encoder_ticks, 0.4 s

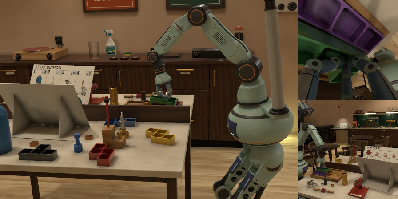R joints 31 31 99 4 61 157, 359 -224 929, -27 15 -95, -94 16 29, 0, tips 0 -14 144, 4 0 146, -5 -1 147. Torso joints 274. Base. Camera 629 1776 1493, -8 -96 -27, -100 9 -4
2397,2395,3177,2094,2746,3831,0,0,-14,144,4,0,146,-5,-1,147,274,0,0,2048

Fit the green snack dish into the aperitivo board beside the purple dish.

2396,2409,3176,2094,2734,3831,26,0,5,133,-25,-15,121,25,-15,120,274,0,0,2048
